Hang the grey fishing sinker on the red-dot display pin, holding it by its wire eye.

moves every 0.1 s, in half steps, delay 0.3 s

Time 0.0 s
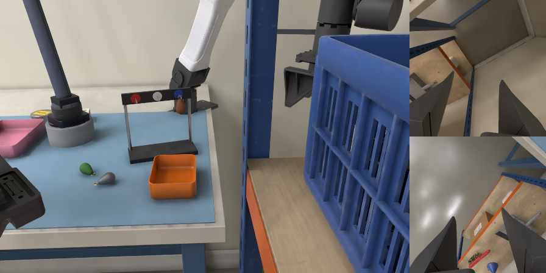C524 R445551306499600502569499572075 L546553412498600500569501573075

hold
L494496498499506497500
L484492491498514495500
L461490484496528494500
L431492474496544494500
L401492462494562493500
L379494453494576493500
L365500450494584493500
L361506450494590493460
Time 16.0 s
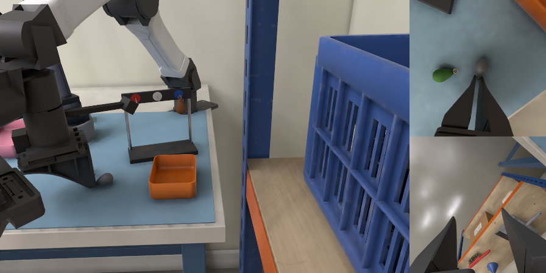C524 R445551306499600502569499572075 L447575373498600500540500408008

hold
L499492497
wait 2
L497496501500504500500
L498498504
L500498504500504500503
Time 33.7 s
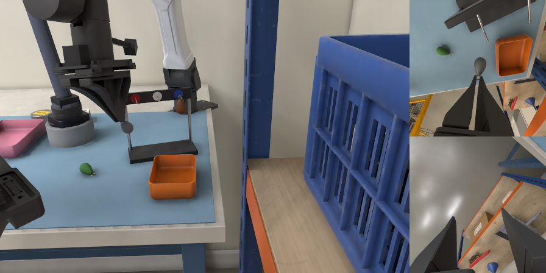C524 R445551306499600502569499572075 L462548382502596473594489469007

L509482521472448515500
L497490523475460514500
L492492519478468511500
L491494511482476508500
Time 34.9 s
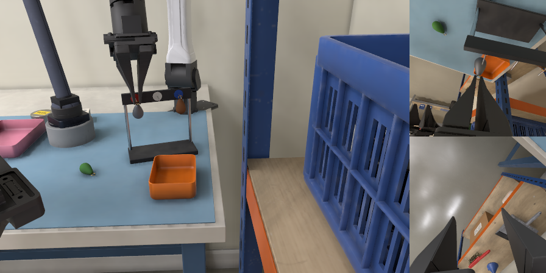C524 R445551306499600502569499572075 L467544391507589456597503522007

L492514536515500506500
L492512531513500505500
L495510524
L495506517507498505500
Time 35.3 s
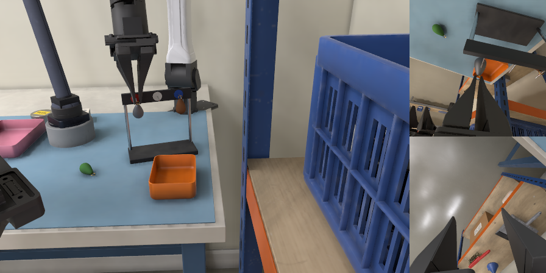C524 R445551306499600502569499572075 L467544393506591458597504523007

hold
hold
hold
hold
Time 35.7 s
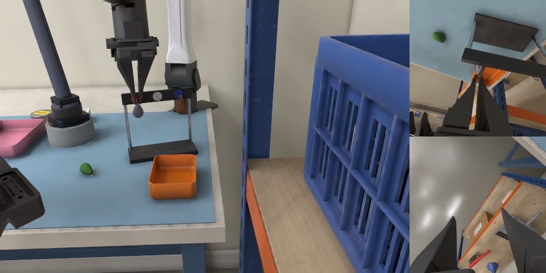C524 R445551306499600502569499572075 L466546395505592462597504523007

L498502510504494502500
L500500511503490503500
L500498511503488503500
L500498511503488503500
hold
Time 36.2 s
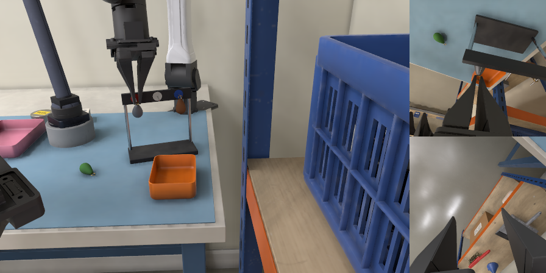C524 R445551306499600502569499572075 L466546395505593462597505524007

L499498508
hold
hold
L499498508502498501500
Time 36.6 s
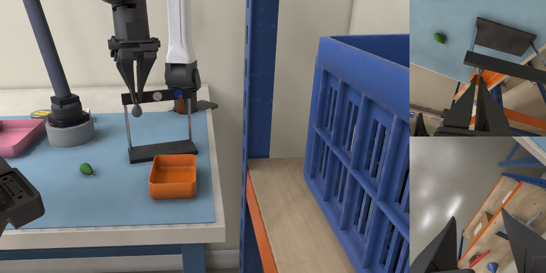C524 R445551306499600502569499572075 L466546396505593464596506528007

L496498509503500503500
L495498513505502504500
L495498517507502505500
L494498519509502506500
L494498521
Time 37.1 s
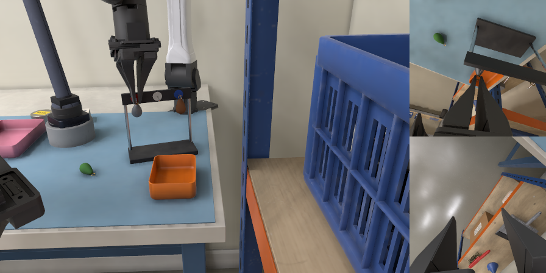C524 R445551306499600502569499572075 L466546397505593464595506529007

L492498519507502503500
L494498515
hold
L496498509503500503500
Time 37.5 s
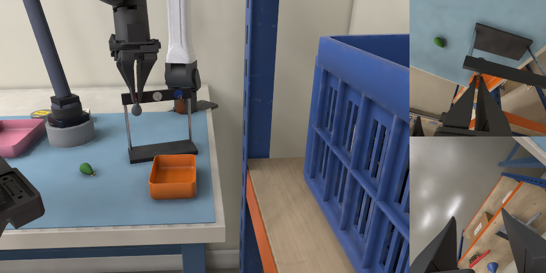C524 R445551306499600502569499572075 L466546398504594467596506529007

hold
hold
L495498507501500503515
hold
hold
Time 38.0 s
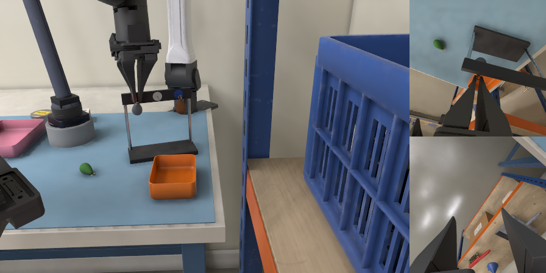C524 R445551306499600502569499572075 L465546399503595468596506528007

hold
hold
hold
hold
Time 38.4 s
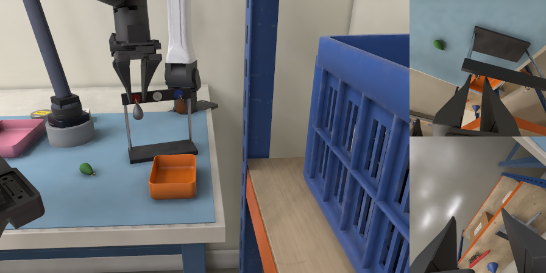C524 R445551306499600502569499572075 L465546399503595468596506528022

hold
hold
L501490498502502501500
L504480491
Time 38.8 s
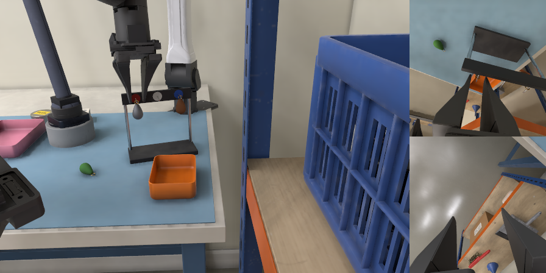C524 R445551306499600502569499572075 L465546399503595468596506528022

L507464477
L509450463500504500500
L514448454
L520454456
L519464464507502499500
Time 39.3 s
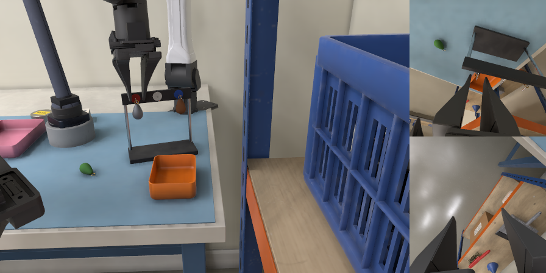C524 R445551306499600502569499572075 L466545399503595469596506528022

L516474470
L512482481
L508488490
L506494496
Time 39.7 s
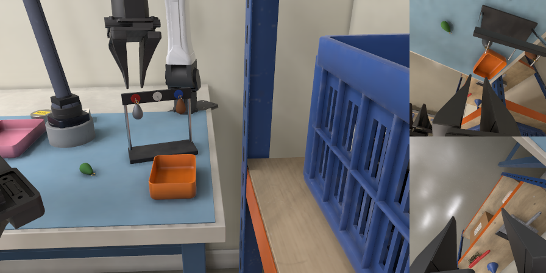C524 R445551306499600502569499572075 L468536390503594466596507528022

hold
hold
hold
hold
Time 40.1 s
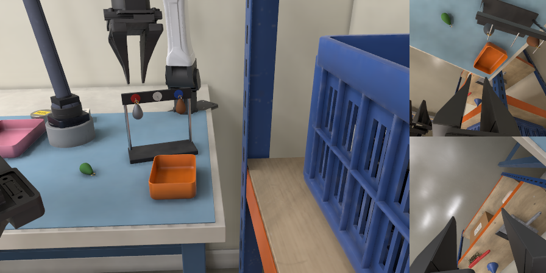C524 R445551306499600502569499572075 L469534387504594467596506528022

hold
hold
hold
hold
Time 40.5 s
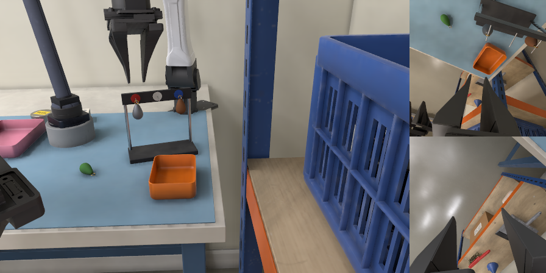C524 R445551306499600502569499572075 L469534388504595468596505528022

hold
hold
hold
hold
